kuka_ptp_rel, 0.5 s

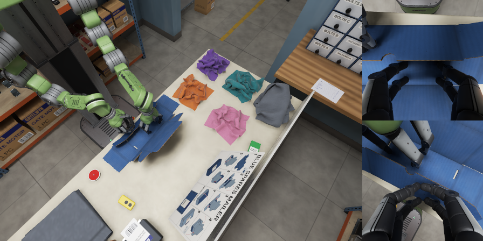R joints -17 -16 44 88 44 -115 116, 499 -48 837, 33 19 -92, 50 -87 0, 0, tips 18 -11 147, 18 3 143, -18 10 147, -18 -10 147. L joints -17 16 42 44 45 -126 -28, 572 47 818, 1 -1 -100, 0 100 -1, 59, tips 18 37 147, 18 -38 147, -18 -38 147, -18 38 147. Torso joints 675. Base. Camera 1013 -211 1806, -30 34 -89, 78 63 -2

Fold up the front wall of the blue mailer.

R: PTP_REL {A1 5.78, A2 -9.47, A3 5.03, A4 13.71, A5 12.28, A6 -5.76, A7 -12.91}
R: GRIP(14.2)
R: SET_index({index_x 0.0, index_y 5.9, index_z 1.4})
L: PTP_REL {A1 0.03, A2 -0.71, A3 2.05, A4 -1.34, A5 0.00, A6 0.01, A7 -0.04}
L: GRIP(63.2)
L: SET_thumb({thumb_x 0.6, thumb_y 0.6, thumb_z -0.6})
L: SET_middle({middle_x 0.0, middle_y -1.2, middle_z 0.8})
SET_torso({t1 -3.4})
